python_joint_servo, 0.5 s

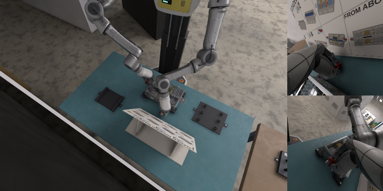R joints 70 39 -101 103 92 -27 -38, 506 -26 925, 1 -1 -100, -25 97 -1, 8, tips 16 37 134, 26 62 136, 7 59 135, -11 46 60. L joints 32 17 -53 72 -1 -78 92, 673 156 856, 0 0 -100, -82 -57 -1, 8, tips 16 -36 134, 26 -60 136, 6 -59 135, -11 -47 60. Torso joints 923. Base. Camera 1093 223 1843, -44 -22 -87, -39 92 -3
right.servo_j([1.219, 0.678, -1.765, 1.799, 1.614, -0.473, -0.655])
right.gripper.move(0.008)
right.move_thumb(0.016, 0.037, 0.134)
right.move_index(0.026, 0.062, 0.136)
right.move_middle(0.007, 0.059, 0.135)
right.move_ring(-0.011, 0.046, 0.060)
left.servo_j([0.566, 0.301, -0.930, 1.254, -0.025, -1.355, 1.597])
left.gripper.move(0.008)
left.move_thumb(0.016, -0.036, 0.134)
left.move_index(0.026, -0.060, 0.136)
left.move_middle(0.006, -0.059, 0.135)
left.move_ring(-0.011, -0.047, 0.060)
torso.move(0.923)
base.move(0.000, 0.000, 0.000)

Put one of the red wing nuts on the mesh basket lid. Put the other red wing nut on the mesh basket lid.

right.servo_j([1.073, 0.735, -1.696, 1.882, 1.065, -0.465, -0.043])
right.gripper.move(0.009)
right.move_thumb(0.016, 0.036, 0.134)
right.move_middle(0.006, 0.060, 0.135)
left.servo_j([0.566, 0.301, -0.930, 1.255, -0.025, -1.355, 1.598])
left.gripper.move(0.000)
left.move_thumb(0.016, -0.057, 0.127)
left.move_index(0.022, -0.045, 0.129)
left.move_middle(0.006, -0.055, 0.134)
